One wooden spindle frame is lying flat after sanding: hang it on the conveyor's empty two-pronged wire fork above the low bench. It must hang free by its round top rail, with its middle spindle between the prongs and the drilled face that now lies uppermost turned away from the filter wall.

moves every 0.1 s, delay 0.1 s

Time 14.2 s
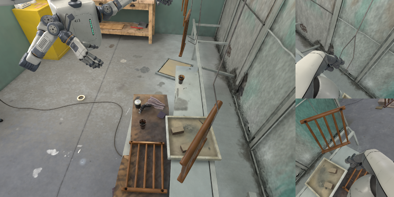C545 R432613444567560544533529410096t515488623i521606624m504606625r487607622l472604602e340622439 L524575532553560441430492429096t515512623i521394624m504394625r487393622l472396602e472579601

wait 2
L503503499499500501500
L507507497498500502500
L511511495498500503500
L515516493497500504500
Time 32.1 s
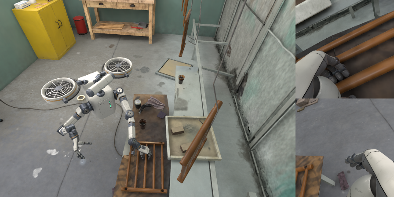C545 R377804405580560490468529410096t515488623i521606624m504606625r487607622l472604602e305816460 L494867419509596475401510504036t515479624i521429625m504428625r488429622l473425609e454808498

Lt500496500i500505500m500504501r500505500l500504500
Lt500496500i500505500m500504500r500505500l500504500
Lt500495500i500505500m500506500r500505500l500505500
Lt500495500i500505500m500506500r500505500l500505500
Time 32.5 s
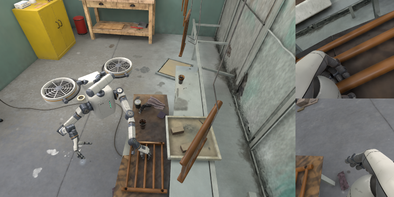C545 R377804405580560490468529410096t515488623i521606624m504606625r487607622l472604602e305816460 L494867419509596475401510504026t515475625i521435625m504433625r488435622l473430609e454808498

Lt500495500i500505500m500505500r500505500l500505500
Lt500495500i500506500m500506500r500505500l500505500
Lt500495500i500501500m500506500r500505500l500505500
Lt499500500m500506500r500505500l500505500
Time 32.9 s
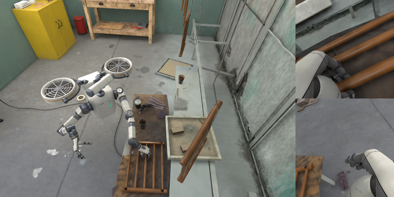C545 R377804405580560490468529410096t515488623i521606624m504606625r487607622l472604602e305816460 L494867419509596475401510504016t515470625i521439626m504440626r488440622l472437609e454808498

Lt500492498i500507498m500502499r500502499l500508500
Lt502476492i499516495m500505497r500504498l501502499
Lt505462482i499522491m500509495r501505498l501503499
Lt506458478i499523490m501510495l502504499
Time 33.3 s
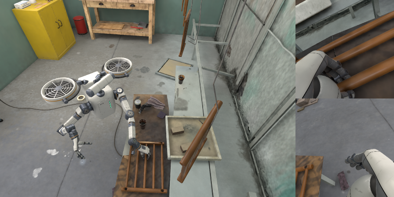C545 R377804405580560490468529410096t515488623i521606624m504606625r487607622l472604602e305816460 L494867419509596475401510504012t515469625i521441626m504442625r487443621l472440610e454808498

Lt506459478i498524489m501510495l501502499
L500499500t505462480r500504498l501503499
Lt503476487i502523489m500504498r500504498l500504499
Lt502477488i500522490r500503499l500502500
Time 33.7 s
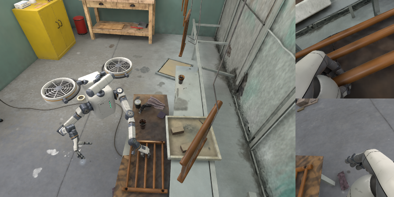C545 R377804405580560490468529410096t515488623i521606624m504606625r487607622l472604602e305816460 L494868419509597475401510504000t517455620i520444624m505451621r488447620l473442609e454808498

hold
Li500523490r500500501l500503499
hold
hold
Lt502475487m500503499r500501500l500502500
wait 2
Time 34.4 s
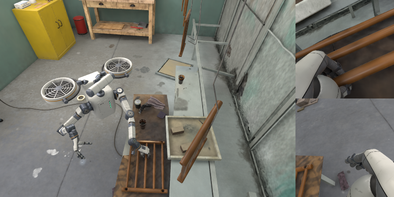C545 R377804405580560490468529410096t515488623i521606624m504606625r487607622l472604602e305816460 L494868419509596475401510504000t517456621i520446625m505453621r488451619l473445609e454808498

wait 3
Lt501474487i499523489l500503499
L500497500
hold
L500497499
hold
hold
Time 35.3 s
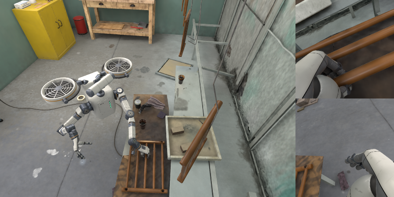C545 R377804405580560490468529410096t515488623i521606624m504606625r487607622l472604602e305816460 L494867419509596475401510504000t517457621i521446624m505453621r488451619l473446608e454808498

Li499508496m500505495r501505495l503507496
L500498500i499509496m501513490r502514491l505512494
Lm501514489r502514491l505511495
Lt500475487i499511495m501513489r502513490l504508497
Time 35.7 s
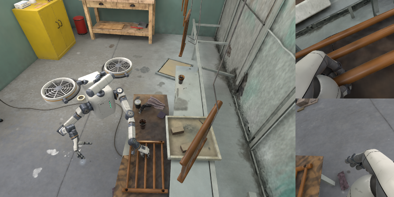C545 R377804405580560490468529410096t515488623i521606624m504606625r487607622l472604602e305816460 L493867418508596475401510505000t517455621i521445624m505459616r490461613l475453605e454808498

Lm499512488r502512489l502502499
Lm498512488r502512488
Lm498511488r501511488l501502499
Li499511495m498511488r500511488l503505496
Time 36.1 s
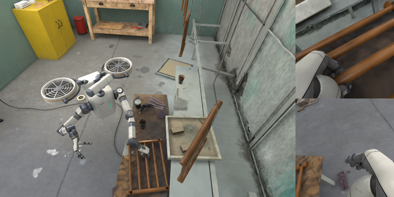C545 R377804405580560490468529410096t515488623i521606624m504606625r487607622l472604602e305816460 L493867418509596475401510504000t517454620i521445624m505463611r491467606l477456603e454808498

hold
Lr501509488
Lt501480489r503508487
Lm498506493
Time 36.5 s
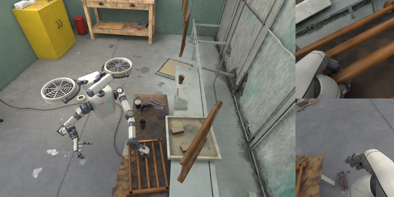C545 R377804405580560490468529410096t515488623i521606624m504606625r487607622l472604602e305816460 L494867419509596475401510504000t516451620i521444624m504467607r491475596l478461600e454808498

L500498501501499500500t501479489m498508491
L500498502502499500500t502479488r501503495
L500497505504500501500t502479488r501502497
L501497510507499503500
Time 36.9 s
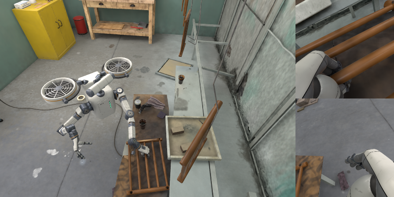C545 R377804405580560490468529410096t515488623i521606624m504606625r487607622l472604602e305816460 L493867420508597478401509504000t516450619i521443624m503469605r493478591l479461600e454808498

L501496515509499504500
L501496519511499504500
L502496521513499505500
L501496521513499505500
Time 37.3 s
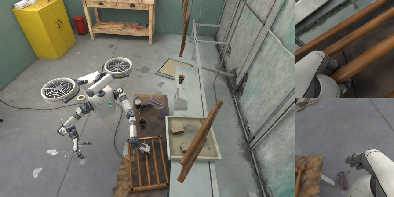C545 R377804405580560490468529410096t515488623i521606624m504606625r487607622l472604602e305816460 L494866428502600493400502504000t516450619i521443625m503469604r494478591l479461600e458806499

L501497514509499503500
Lr501502497
hold
L500500500
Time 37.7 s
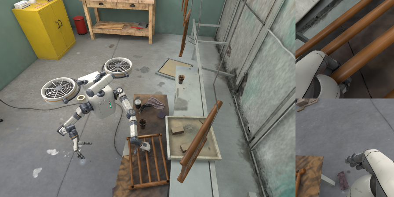C545 R377804405580560490468529410096t515488623i521606624m504606625r487607622l472604602e305816460 L494866431499600500400499503000t516449619i521443625m503470604r494478590l479461600e458806499

Lr500502497
Lr501503495
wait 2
Lr501502495
Lr502503493
L500496508504499502500r503503491
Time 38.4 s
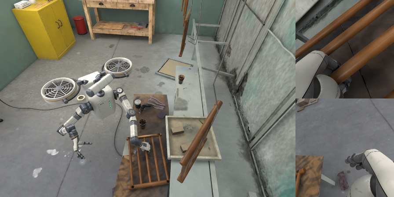C545 R377804405580560490468529410096t515488623i521606624m504606625r487607622l472604602e305816460 L494866431499600500400499503000t516449619i521443625m503470604r495480588l479461600e458806499

L501495518510499504500r503503491
L502495519511499504500r503503492
L501497513508499503500r503502492
Lr503502492
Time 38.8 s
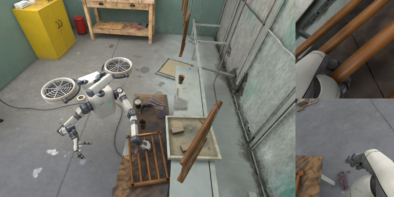C545 R377804405580560490468529410096t515488623i521606624m504606625r487607622l472604602e305816460 L494865438494599511400494502000t516449619i521443625m503470604r498482581l480461600e459805500

L500498502501500501500r503502492
Lr503502492
Lr504501492
Lr504501491
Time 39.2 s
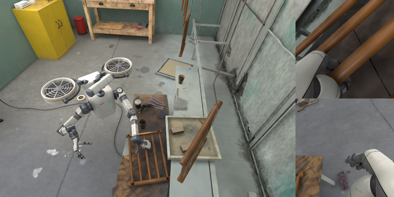C545 R377804405580560490468529410096t515488623i521606624m504606625r487607622l472604602e305816460 L494865439493599513400493501000t516449619i521443625m503470604r501483575l480461600e460805500

Lt500489494i500508498m501502496r500499495l500499499
Lt494527505i499515494m502502494r493495503l504505494
Lt493532506i499516493m502504491l506509491
Lt492532505i499516493m502504491l504509491
Lt491530501i499510494m501502493l503507491
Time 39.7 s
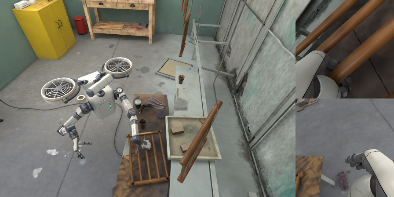C545 R377804405580560490468529410096t515488623i521606624m504606625r487607622l472604602e305816460 L494865439493599513400493501000t515469624i520455620m504473597r496478577l482466594e460805500

Li499506495m501500494l502505493
Lm500500494l503503493
Li500503496m500500495l502502494
Li500503496m500499495l502502494
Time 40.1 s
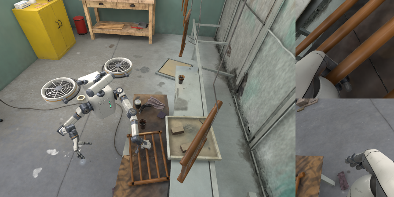C545 R377804405580560490468529410096t515488623i521606624m504606625r487607622l472604602e305816460 L494865439493599513400493501009t507492624i520463614m505474589r495477578l482472586e460805500

Li500503496m500499495l502503493
Li500503496m500499495r499499500l503503492
Li499502496m500499495r498498501l503503492
Li499502496m500499495r497497502l504501492
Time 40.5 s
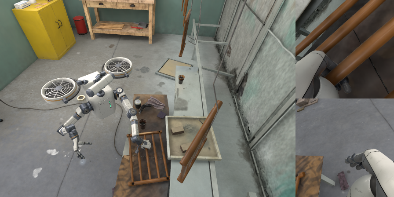C545 R377804405580560490468529410096t515488623i521606624m504606625r487607622l472604602e305816460 L494865439493599513400493501008t507492623i520466609m505472584r495477577l483474580e460805500

Li500502496m500498495r498498502
Li501499497m500496498r497496502l502496499
Li500501496m500498495r498498497l502498497
Li499501495m500498494r498499495
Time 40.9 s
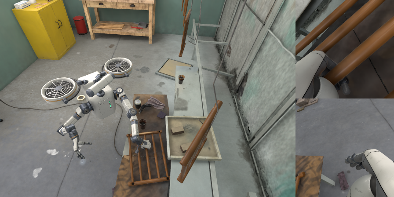C545 R377804405580560490468529410096t515488623i521606624m504606625r487607622l472604602e305816460 L494865439493599513400493501009t507493623i520468604m505469579r492474577l482472578e460805500

Li499503494m500500492r500500493
Li500502494m500499492r500499494l503500497
Li500501495m500499493r500498495l502499498
Li500501495m500498495r499498496
